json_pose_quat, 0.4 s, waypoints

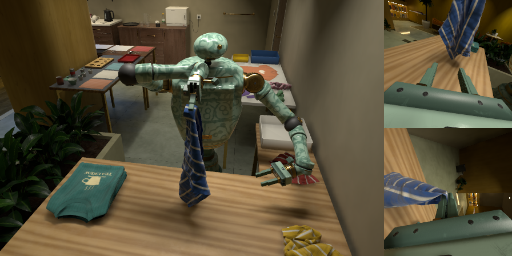R 455 -77 1345, 90 -12 -42, 41 -6 91, 2. L 457 237 991, 20 -96 -21, -98 -20 -1, 50. Base. Camera 1362 -62 1801, -86 -1 -51, -1 100 0
{"right": {"position": [0.455, -0.077, 1.345], "rotation": [0.406, 0.636, 0.552, 0.355], "gripper": 0.002}, "left": {"position": [0.457, 0.237, 0.991], "rotation": [0.397, 0.600, -0.493, 0.489], "gripper": 0.050}, "base": [0.000, 0.000, 0.000]}

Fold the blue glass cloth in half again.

{"right": {"position": [0.455, -0.076, 1.346], "rotation": [0.406, 0.636, 0.551, 0.356], "gripper": 0.000}, "left": {"position": [0.417, 0.196, 0.981], "rotation": [0.370, 0.620, -0.439, 0.534]}}
